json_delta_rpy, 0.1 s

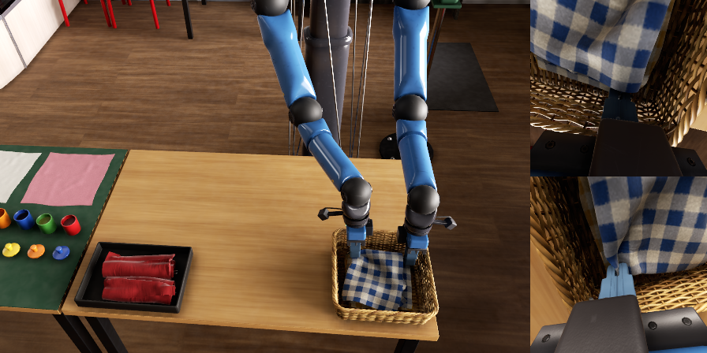R 679 -4 52, 14 6 -99, 98 -13 13, 3. L 711 146 49, 13 0 -99, -98 13 -13, 3. Base. Camera 1440 -243 1156, -70 -1 -72, 3 100 -3

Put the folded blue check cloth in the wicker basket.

{"right": {"position": {"x": -0.1, "y": 0.0, "z": -0.8}, "rotation": {"roll": 0.1, "pitch": 0.2, "yaw": 0.0}, "grip": 0.02}, "left": {"position": {"x": 0.0, "y": 0.2, "z": -0.5}, "rotation": {"roll": 0.0, "pitch": 0.2, "yaw": 0.0}}}
